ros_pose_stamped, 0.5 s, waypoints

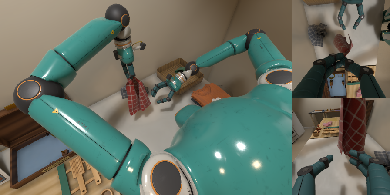R 376 5 956, 7 90 -44, 100 -7 0, 39, tips 0 -29 146, 12 28 147, -12 28 147. L 428 104 1134, -1 0 -100, -99 13 1, 0, tips 0 6 145, 12 -2 147, -12 -3 147. Base. Camera 1 254 1545, 55 -27 -79, -53 -85 -8
right_pose: {position: {x: 0.3763, y: 0.0047, z: 0.9561}, orientation: {x: -0.621, y: -0.577, z: -0.389, w: 0.362}}
right_gripper: {position: 0.0391}
right_thumb: {thumb_x: 0.0000, thumb_y: -0.0286, thumb_z: 0.1455}
right_index: {index_x: 0.0115, index_y: 0.0276, index_z: 0.1467}
right_middle: {middle_x: -0.0115, middle_y: 0.0276, middle_z: 0.1469}
left_pose: {position: {x: 0.4281, y: 0.1043, z: 1.1342}, orientation: {x: 0.660, y: -0.751, z: -0.002, w: 0.002}}
left_gripper: {position: 0.0000}
left_thumb: {thumb_x: 0.0000, thumb_y: 0.0056, thumb_z: 0.1445}
left_index: {index_x: 0.0115, index_y: -0.0022, index_z: 0.1468}
left_middle: {middle_x: -0.0115, middle_y: -0.0033, middle_z: 0.1466}
base: {forward: 0.0000, left: 0.0000, turn_left: 0.000}

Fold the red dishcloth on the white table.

right_pose: {position: {x: 0.3639, y: 0.0594, z: 0.9458}, orientation: {x: -0.625, y: -0.574, z: -0.389, w: 0.358}}
right_thumb: {thumb_x: 0.0000, thumb_y: -0.0287, thumb_z: 0.1455}
right_index: {index_x: 0.0115, index_y: 0.0273, index_z: 0.1466}
right_middle: {middle_x: -0.0115, middle_y: 0.0274, middle_z: 0.1468}
left_pose: {position: {x: 0.4282, y: 0.1047, z: 1.1340}, orientation: {x: 0.660, y: -0.751, z: -0.002, w: 0.002}}
left_thumb: {thumb_x: 0.0000, thumb_y: -0.0081, thumb_z: 0.1375}
left_index: {index_x: 0.0115, index_y: 0.0100, index_z: 0.1405}
left_middle: {middle_x: -0.0115, middle_y: 0.0091, middle_z: 0.1404}
base: {forward: -0.0001, left: 0.0000, turn_left: 0.000}
